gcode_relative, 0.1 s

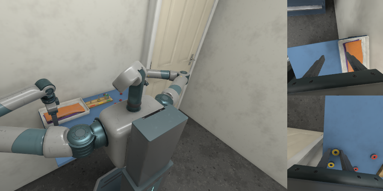R 537 -418 814, 17 0 -98, 0 100 0, 38. L 461 284 912, 17 0 -99, 98 1 17, 90. Base. Camera -339 334 1620, 59 -57 -57, -62 -77 14

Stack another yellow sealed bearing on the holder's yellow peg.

T1 G91 G1 X0.6 Y0.4 Z0.0 A0.0 B0.0 C0.0 S24.7
